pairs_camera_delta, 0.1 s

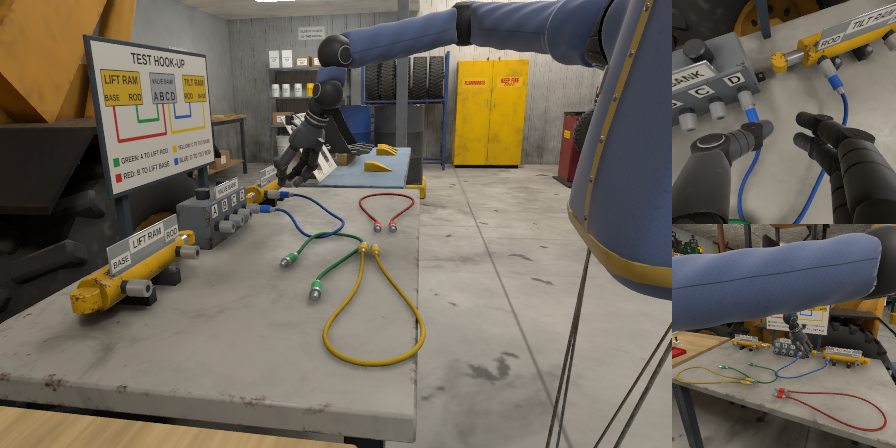R -130 -127 1299, -42 76 50, 59 -19 78, 27, tips 0 -25 177, 15 25 179, -15 24 178. Base. Camera 354, -2 -96 -27

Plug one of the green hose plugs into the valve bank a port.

position x=+6 y=+15 z=-50 rotation rx=-5.2 ry=+7.7 rz=+13.0 grip=-1 thumb thumb_x=+0 thumb_y=+0 thumb_z=+0 index index_x=+0 index_y=+0 index_z=+0 middle middle_x=+0 middle_y=+0 middle_z=+0 | base forward=+0 left=+0 turn_left=+0.0
